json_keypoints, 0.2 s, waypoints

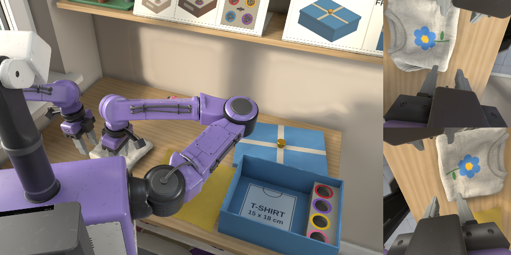R 352 -130 75, 13 8 -99, 81 -58 6, 39. L 420 -33 74, -3 -14 -99, -82 57 -5, 39. Base. Camera -447 -211 841, 76 -14 -64, -18 -98 1
{"right": {"points": [336.3, -139.6, 193.1, 327.7, -113.0, 72.8, 375.7, -147.1, 76.3]}, "left": {"points": [424.3, -15.6, 193.0, 395.9, -16.0, 72.7, 444.4, -49.6, 75.9]}, "base": [0.0, 0.0, 0.000]}

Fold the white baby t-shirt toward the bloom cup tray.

{"right": {"points": [345.8, -146.7, 205.6, 334.4, -118.4, 85.9, 382.6, -152.3, 87.8]}, "left": {"points": [436.1, -22.8, 204.5, 402.3, -20.0, 85.6, 450.6, -54.0, 85.8]}, "base": [0.3, 0.0, 0.000]}
